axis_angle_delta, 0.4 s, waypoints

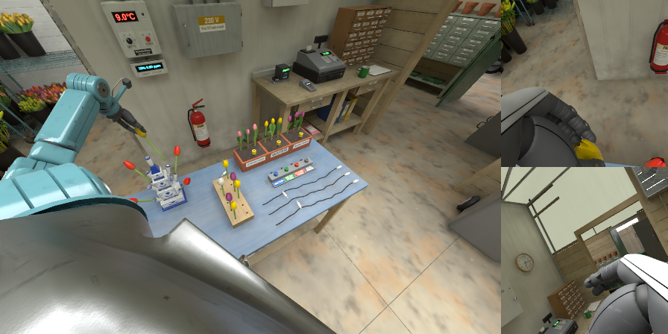R 435 -153 854, 57 79 -22, 81 -51 28, 96, tips 15 -12 123, 21 106 124, 4 106 125. L 293 723 371, 35 -27 -90, 9 -94 32, 20, tips 15 -30 124, 21 -64 125, 4 -67 125. Base. Head 34 49. Camera 83 44 776, 55 37 -75, 56 -83 0

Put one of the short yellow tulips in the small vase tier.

left position: -8.7 4.8 -1.6; rotation: -0.32 0.18 0.93 14.9; gripper: 1.7; thumb: 0.0 -0.2 -0.1; index: 0.0 0.1 0.0; middle: 0.0 0.1 -0.1
base: 0.0 0.0 0.0
